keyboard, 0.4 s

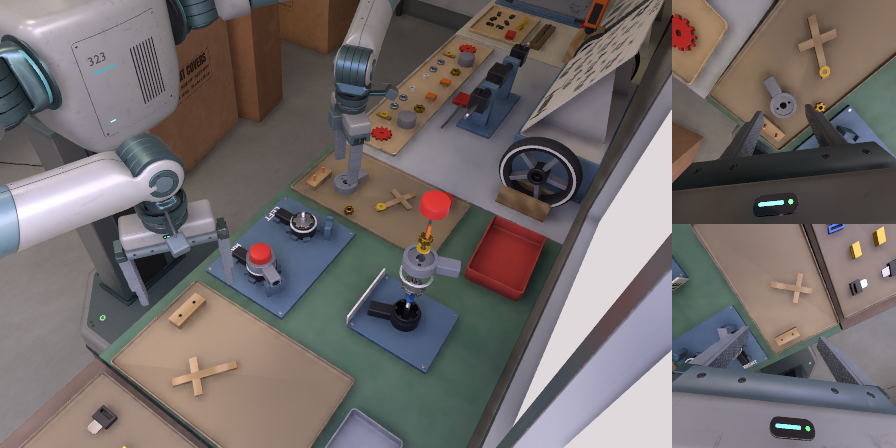R -221 693 484, 0 100 0, -94 0 -33, 128. L 55 769 883, -1 100 0, 31 0 -95, 78. Base. Camera 1642, 3 74 67, 100 -4 0

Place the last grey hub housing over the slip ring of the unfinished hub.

L> d1 f11 s1
